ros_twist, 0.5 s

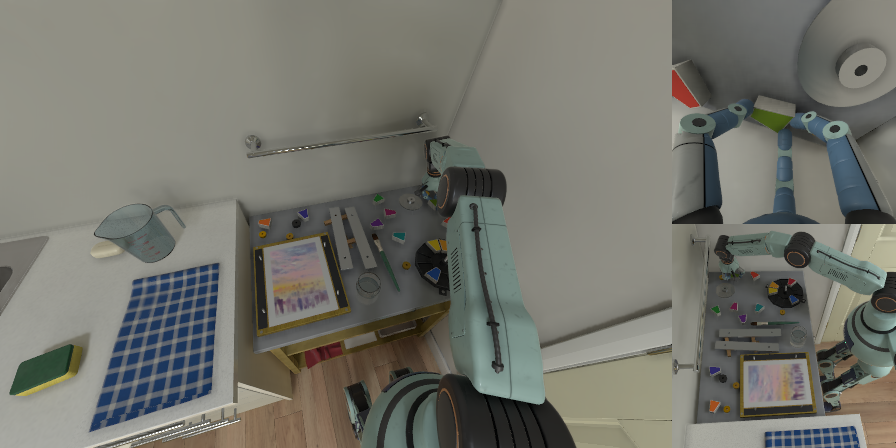R 605 -365 28, -1 -29 -96, 99 -14 3, 35, tips 0 -46 148, 12 9 147, -12 8 147. Base. Camera 46 191 700, 61 -16 -78, -25 -97 0

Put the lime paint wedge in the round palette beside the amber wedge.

twist: {linear: {x: -0.011, y: 0.011, z: 0.053}, angular: {x: 0.03, y: -0.03, z: 0.45}}
gripper: {position: 0.020}
thumb: {thumb_x: 0.000, thumb_y: 0.000, thumb_z: 0.000}
index: {index_x: 0.000, index_y: 0.000, index_z: 0.000}
middle: {middle_x: 0.000, middle_y: 0.000, middle_z: 0.000}
cmd_vel: {linear: {x: 0.000, y: 0.000}, angular: {z: 0.000}}
